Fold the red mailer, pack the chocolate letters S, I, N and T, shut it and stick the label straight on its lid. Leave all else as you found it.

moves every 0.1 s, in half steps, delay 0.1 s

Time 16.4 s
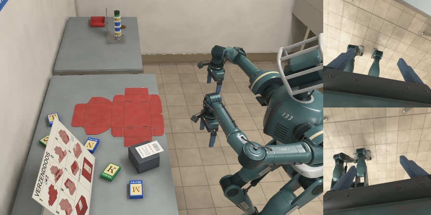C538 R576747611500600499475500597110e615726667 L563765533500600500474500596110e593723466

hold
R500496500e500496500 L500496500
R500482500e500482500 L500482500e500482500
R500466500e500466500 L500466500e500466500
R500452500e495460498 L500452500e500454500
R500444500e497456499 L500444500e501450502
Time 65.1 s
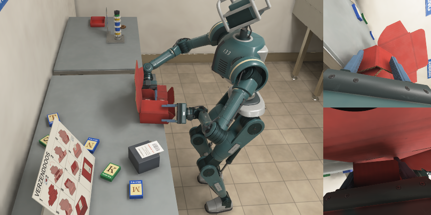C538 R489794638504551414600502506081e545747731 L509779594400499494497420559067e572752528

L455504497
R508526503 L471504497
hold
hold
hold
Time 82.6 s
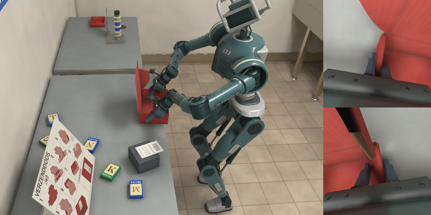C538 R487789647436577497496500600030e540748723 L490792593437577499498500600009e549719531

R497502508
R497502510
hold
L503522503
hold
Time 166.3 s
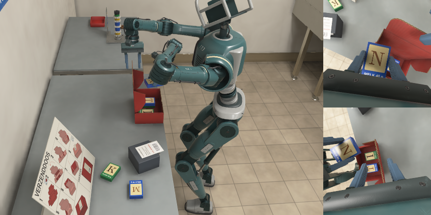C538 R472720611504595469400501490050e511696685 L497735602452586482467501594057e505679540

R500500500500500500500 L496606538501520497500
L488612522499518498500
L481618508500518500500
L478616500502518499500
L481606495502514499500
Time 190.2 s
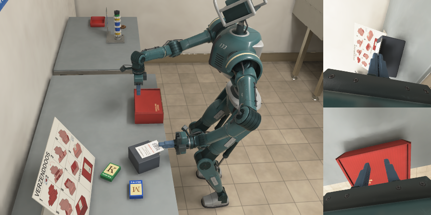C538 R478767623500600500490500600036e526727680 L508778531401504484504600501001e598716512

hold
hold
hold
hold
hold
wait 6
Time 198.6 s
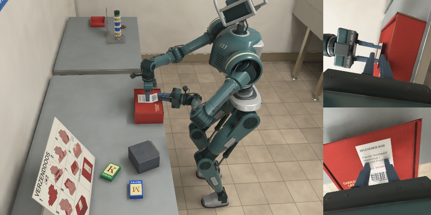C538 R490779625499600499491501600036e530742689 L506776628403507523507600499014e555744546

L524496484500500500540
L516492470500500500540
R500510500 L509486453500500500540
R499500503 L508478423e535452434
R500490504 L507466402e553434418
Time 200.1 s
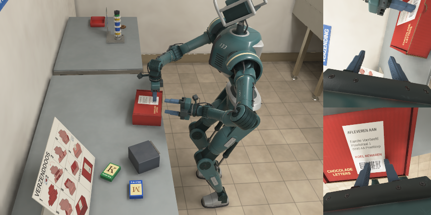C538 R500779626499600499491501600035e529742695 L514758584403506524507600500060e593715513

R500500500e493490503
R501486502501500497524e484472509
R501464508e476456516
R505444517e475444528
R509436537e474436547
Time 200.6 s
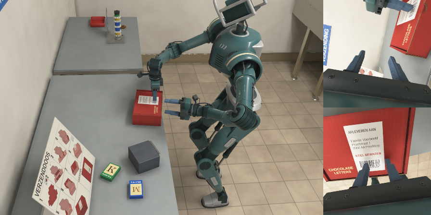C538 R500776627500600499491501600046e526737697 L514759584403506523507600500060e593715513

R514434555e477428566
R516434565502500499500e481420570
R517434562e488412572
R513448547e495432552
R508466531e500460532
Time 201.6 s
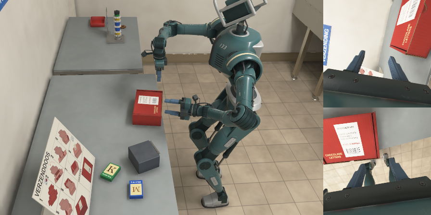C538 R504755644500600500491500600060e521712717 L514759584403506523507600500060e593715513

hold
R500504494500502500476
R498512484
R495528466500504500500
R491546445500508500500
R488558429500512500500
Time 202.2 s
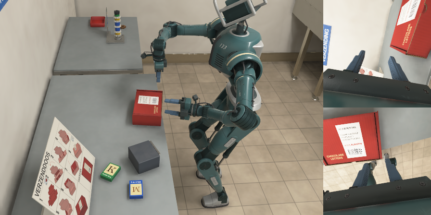C538 R503757640500600500493500600036e521713714 L514759584403506523507600500060e593715513

R485562422500512500500
R488562429500510500500
R492554449498508501500
R494550470
R497546486
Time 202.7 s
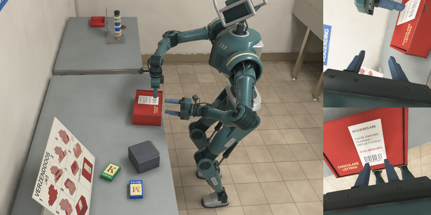C538 R501772623501600500502500600036e521721697 L514759584403506523507600500060e593715513

R500538496
R500526500
R501516502
hold
hold
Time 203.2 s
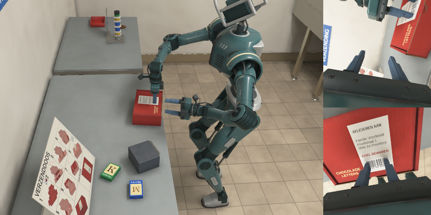C538 R500779621499600499502501600035e522724695 L514759584403506523506600500060e593715513

hold
R501496502
R502476504504502498525e496480500
R507448517
R514428533500500500500
R522416554
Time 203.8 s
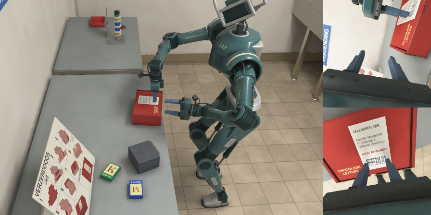C538 R501774622500600500503500600047e521721696 L514759584403506523507600500060e593715513

R527412565
R525428555
R518452538
R510476520
hold
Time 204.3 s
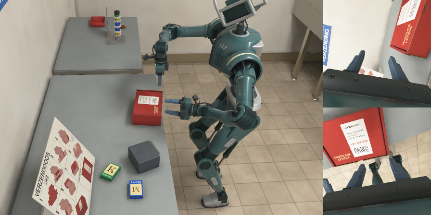C538 R507756635500600499503501600060e520714710 L514759584403506523507600500060e593715513

R500500500
hold
hold
hold
hold
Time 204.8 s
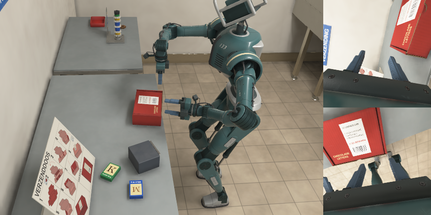C538 R507754636500600499503501600060e520714711 L514759584403506523507600500060e593715513

hold
hold
hold
hold
hold
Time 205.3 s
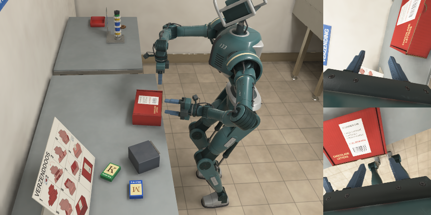C538 R507755636500600499503501600060e520714711 L514759584403506523507600500060e593715513

done
